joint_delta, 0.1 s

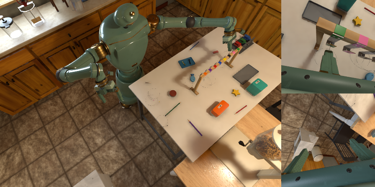R joints 135 70 -89 111 -126 114 -134, 511 -362 310, 48 -1 -87, 61 73 33, 110. L joints 83 62 -37 55 100 -101 -155, 613 615 177, 50 0 -87, 15 -98 8, 0. Torso joints 235. Base. Camera 973 -417 1153, -41 22 -88, 57 82 -6

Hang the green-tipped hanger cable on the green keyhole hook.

L509489499481490503490501 B500500500
